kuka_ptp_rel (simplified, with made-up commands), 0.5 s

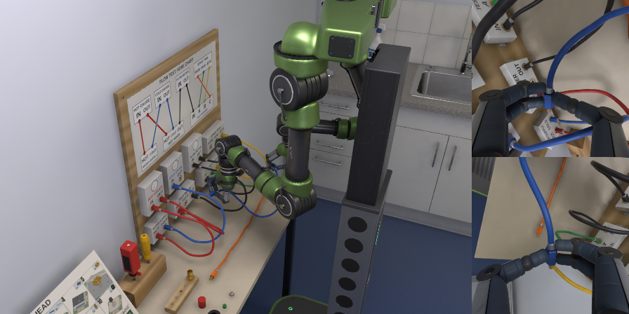R joints -20 -34 128 -11 -107 -10, 279 -181 1004, 43 9 -90, 76 50 41, 7, tips 0 -11 126, 12 13 131, -12 13 131. L joints -28 -9 110 -9 -110 -2, 428 75 1007, 50 -12 -86, -73 47 -50, 6, tips 0 10 126, 12 -13 131, -12 -14 132. Torso joints 841. Base. Camera -260 1354 2106, 36 -76 -54, -91 -42 -1

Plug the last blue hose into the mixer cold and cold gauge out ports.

R: PTP_REL {A1 -7.03, A2 2.61, A3 1.00, A4 -0.05, A5 -0.94, A6 -1.51}
R: GRIP(0.0)
L: PTP_REL {A1 0.96, A2 9.43, A3 -14.38, A4 -12.42, A5 2.50, A6 -19.55}
L: GRIP(0.0)
L: SET_thumb({thumb_x 0.0, thumb_y -1.2, thumb_z -1.1})
L: SET_index({index_x 0.0, index_y 1.0, index_z 0.0})
